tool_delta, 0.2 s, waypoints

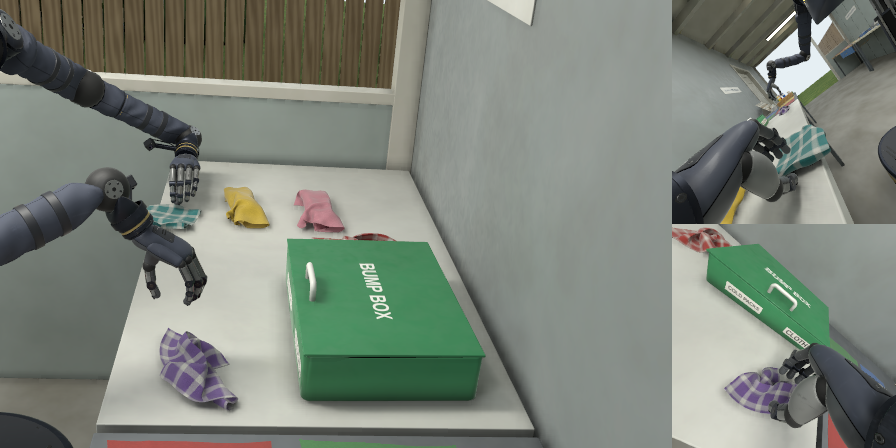R -234 704 1291, 0 100 0, 100 0 8, 42, tips 15 19 124, 21 76 125, 4 77 125, -13 75 121, -27 78 109. L -345 801 1958, 5 82 -57, -7 57 82, 31, tips 15 -24 124, 21 -70 126, 4 -70 126, -13 -70 121, -27 -72 109. Base. Camera 832, 3 39 92, 100 -8 0

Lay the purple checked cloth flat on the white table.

R499500500500500500492t500502500i500494500m500495500r500495500l500496500 L500506489490500500501t500501500i500500500m500500500r500500500l500500500 B500500500
